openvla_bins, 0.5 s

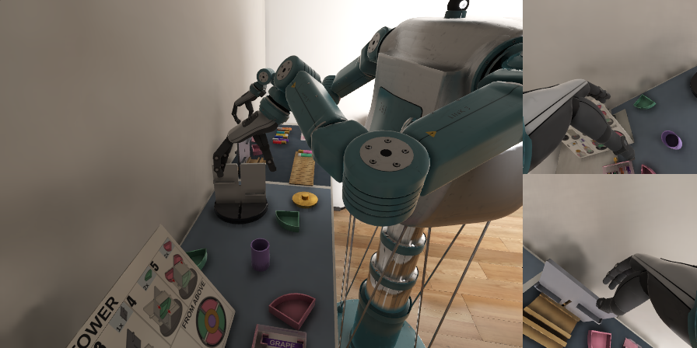R -82 -243 1314, 2 87 50, -98 -8 18, 29, tips 15 25 124, 24 69 126, 6 69 125. L -33 -13 655, 2 87 50, 100 -6 6, 96, tips 15 12 123, 23 -106 124, 6 -106 125. Base. Camera 1465, -2 -87 -49

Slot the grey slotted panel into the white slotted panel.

130 143 135 128 128 128 56 128 131 128 128 125 128 128 126 128 128 128 128 128 128 128 255 128 128 128 128 128 128 128 128 128 128 128 128
